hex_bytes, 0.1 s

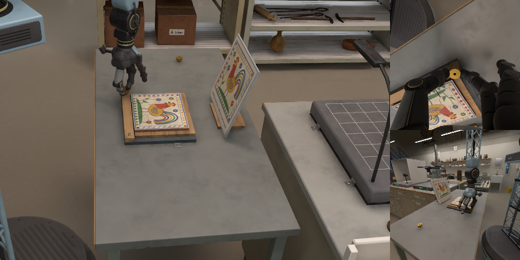R -194 957 1593, 0 100 0, 37 0 93, 21, tips 0 -24 175, 30 101 174, 0 20 177, -30 99 174. Base. Camera 1013, 4 58 81, 100 -7 0

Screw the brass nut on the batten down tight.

800800800800800800F5E8008008008008008008008008008007E8807800800800
